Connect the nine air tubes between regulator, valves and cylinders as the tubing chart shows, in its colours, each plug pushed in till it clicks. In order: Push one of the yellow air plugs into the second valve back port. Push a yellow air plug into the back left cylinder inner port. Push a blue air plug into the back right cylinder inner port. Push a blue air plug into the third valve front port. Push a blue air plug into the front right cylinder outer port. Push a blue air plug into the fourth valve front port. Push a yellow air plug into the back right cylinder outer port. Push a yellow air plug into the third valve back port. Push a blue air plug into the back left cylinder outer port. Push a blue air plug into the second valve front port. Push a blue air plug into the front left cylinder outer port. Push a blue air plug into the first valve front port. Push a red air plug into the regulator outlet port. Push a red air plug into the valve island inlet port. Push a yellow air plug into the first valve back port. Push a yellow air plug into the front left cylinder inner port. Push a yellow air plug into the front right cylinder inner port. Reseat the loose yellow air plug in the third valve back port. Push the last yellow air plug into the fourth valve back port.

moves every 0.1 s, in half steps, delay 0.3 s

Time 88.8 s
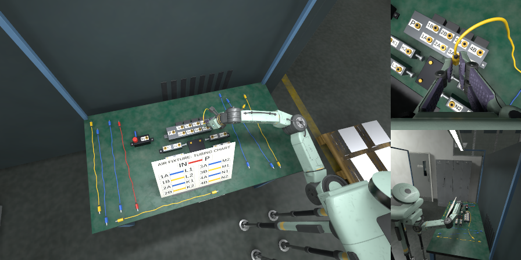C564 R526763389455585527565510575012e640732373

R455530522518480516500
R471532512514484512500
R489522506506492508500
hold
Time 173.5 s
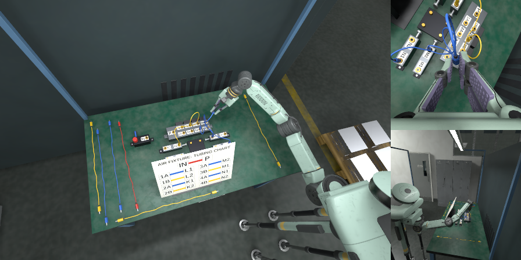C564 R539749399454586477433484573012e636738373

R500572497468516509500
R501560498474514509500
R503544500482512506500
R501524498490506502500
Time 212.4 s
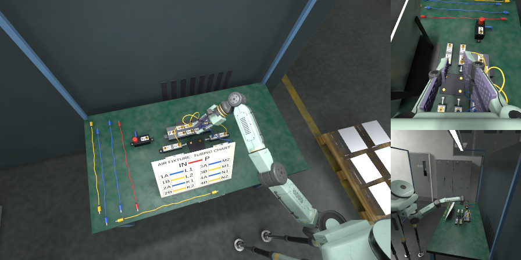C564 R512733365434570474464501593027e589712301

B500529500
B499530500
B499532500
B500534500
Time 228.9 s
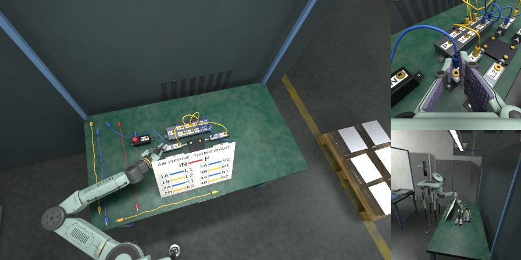C564 R467777354547548574584500446012e361756261

R500516500
R500518500
hold
hold
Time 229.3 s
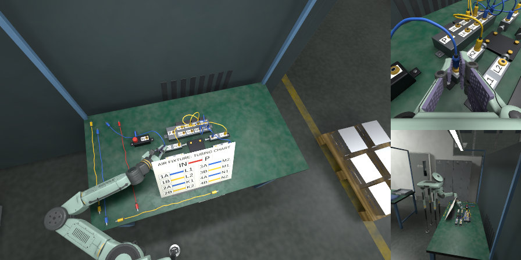C564 R467781354547547575584501446012e361759261

hold
R500514500
R500520500
R500526500
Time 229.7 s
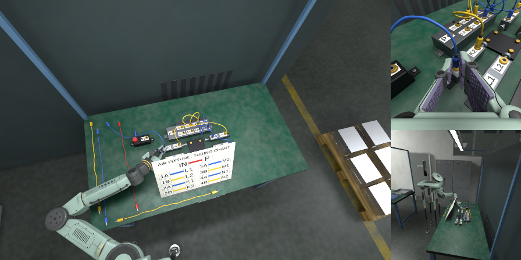C564 R467782354547546575584501446012e361761260

R500530500
R502526501
hold
hold
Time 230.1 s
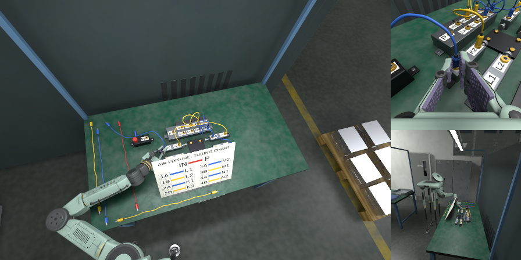C564 R467783354547545576584501446012e361762260

R502516501
R502510501
R500504500
R500500500
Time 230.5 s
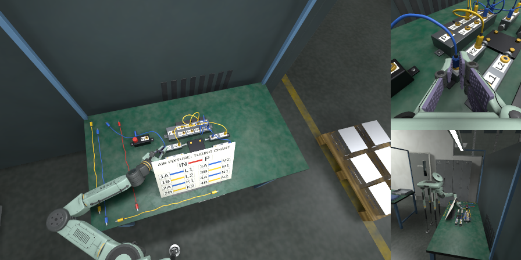C564 R467783354547545576584501446012e361763260

hold
R500500500
hold
hold
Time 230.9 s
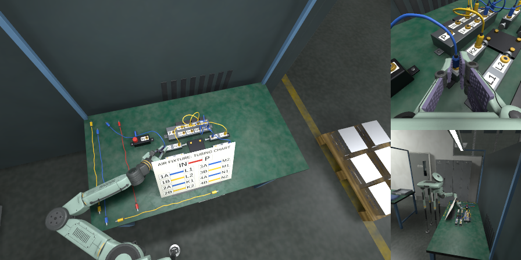C564 R467783354547547575584501446012e361760261

hold
hold
R500498500
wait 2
R500508500
R501516498
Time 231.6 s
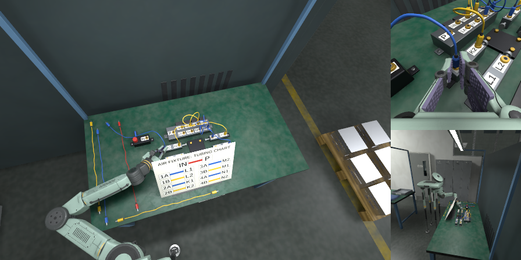C564 R467783354547548574584501446012e361760261

R500518500
R500516500
R500510500
R500502500
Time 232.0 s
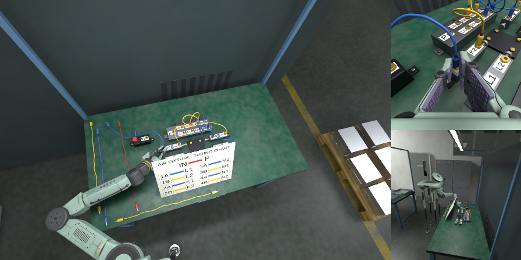C564 R467783354547546575584501446012e361762260

hold
hold
R500502500499500502512
hold
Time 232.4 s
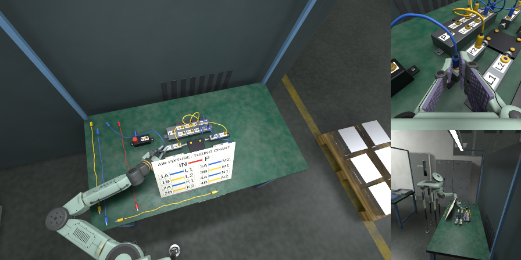C564 R467783354547547575584501446012e361760261

hold
hold
hold
hold
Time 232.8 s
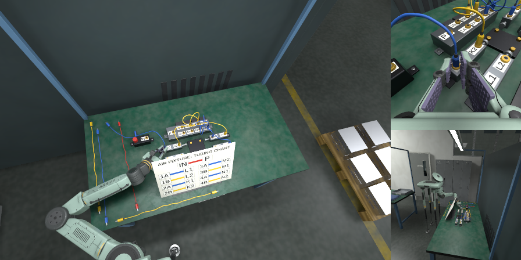C564 R467783354547548574584501446023e361760261

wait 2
R494492489
R486482477500500500503
R476466463
R472452462497500497500
R459436496489494491500
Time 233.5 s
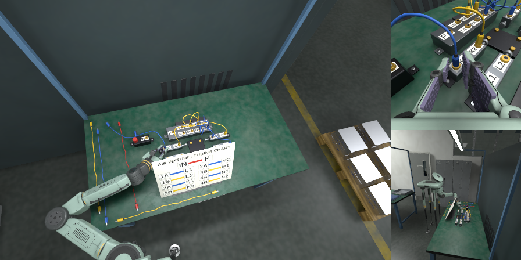C564 R466782352547548574584501446024e360758259

R449426535483488483500
R444422555479482479500e503438497
R447428555477478480500e509450511
R453436551478474483500
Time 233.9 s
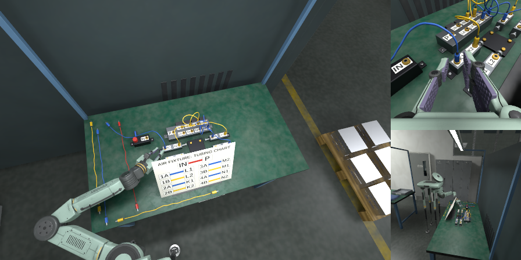C564 R459771349546549574586495449027e357746251

R455444548479470484500
R455450546479468484500
R456456544481468486500
R458460543481466489500e521448521
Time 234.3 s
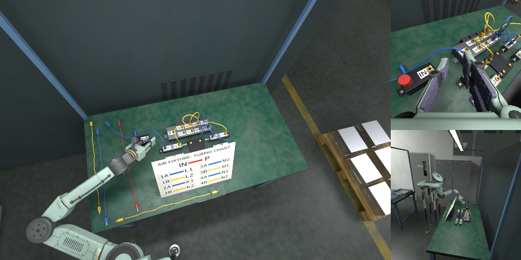C564 R448757360541555572591476466027e359737254

R462464541482464490500
R462468538485464490500
R463474537485466490500
R460478540486464488500
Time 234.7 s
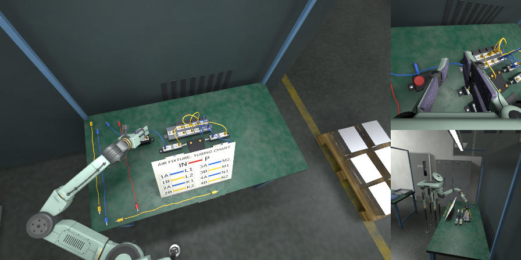C564 R439748369530562572593464493027e363727259

R464480538486464488500
R464484535486462488500
R464486532488464489500e525492535
R464490532488464489500e524500537
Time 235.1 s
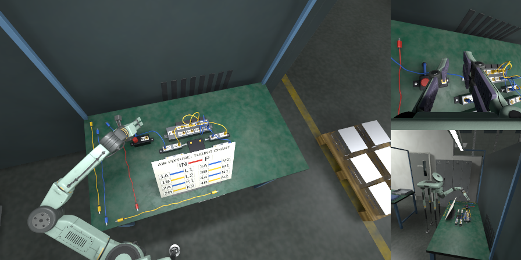C564 R431743377517568571588457521027e368721264

R464494532489464488500
R465496531489464488500
R465498528491464489500e525500532
R465502528491462489500e524512537
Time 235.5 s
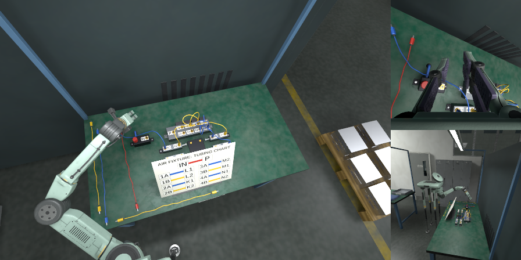C564 R424740384506574567577453544027e372720270

R466508526491462486500
R468510525492462485500
R468512522493462486500
R469514521493464486500
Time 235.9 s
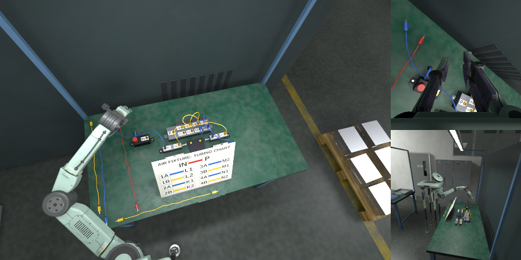C564 R416740390495579561555451568027e379720279

R470514519496464486500
R470518516496464486500
R470520516496462486500
R473520513498462485500e518502516
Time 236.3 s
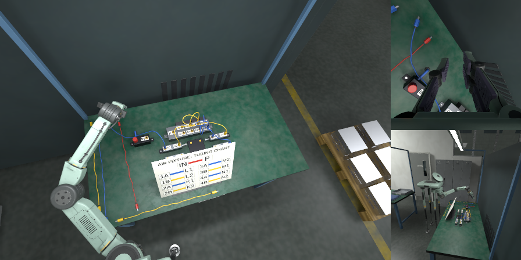C564 R410742395488583554530451582027e384721284

R475520513499464486500e515502513
R474520512500464484500e511506512
R475522510500464484500e509508511
R477526509502464486500
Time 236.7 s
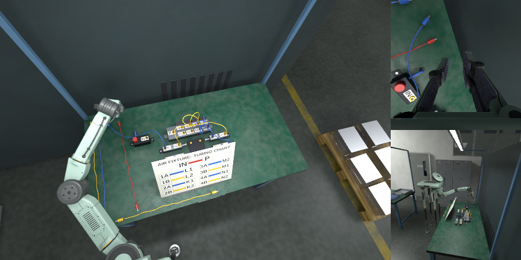C564 R404747398484586548501451587027e387722287

R478524507503464484500
R478524504505462485500
R479524503505464485500
R480524504507464485500
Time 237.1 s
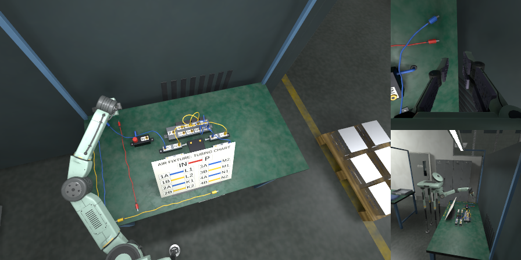C564 R398751400481588544473452583027e389724289

R480524504507464485500
R482524503509464487500e493508496
R482526500509462487500
R482524500511462488500
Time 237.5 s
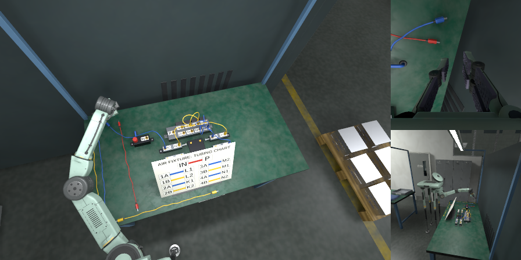C564 R395756401480588543449453573027e388726290

R482524500511464488500
R484524500512464489500
R486524498514464491500
R486524498514464493500
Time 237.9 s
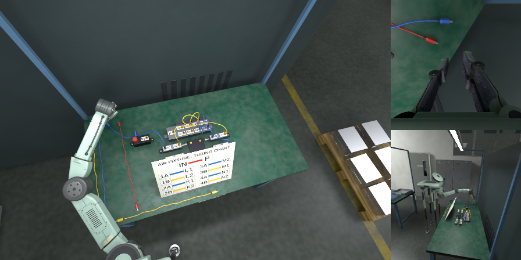C564 R391761401477587543428455553027e387729289

R484524497514464493500e490508494
R487524497514462493500e494508498
R487524497515462495500e494508498
R490524496517462496500e496510499
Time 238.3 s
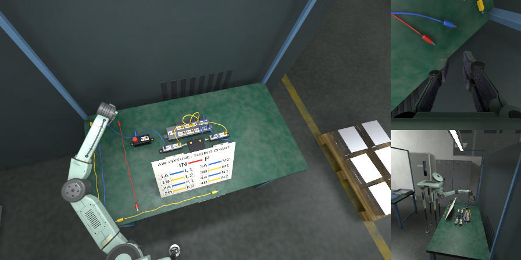C564 R387767401470585544413457524027e384732288

R488524495515464498500e497510500
R488524495514464499500e502512504
R488522495516464500500e503508505
R490522496517462502500
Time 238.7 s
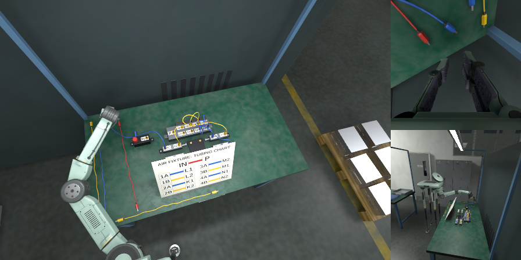C564 R385771401463582544409459499027e383734287

R491522495516462503500
R491524495515464505500
R491522495515466505500
R495514496509478502500
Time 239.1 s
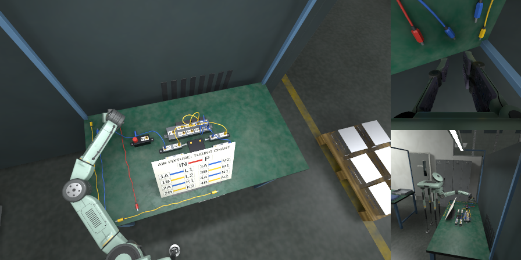C564 R382776399450576541414461466027e384737289

hold
hold
hold
R497510500506486505500
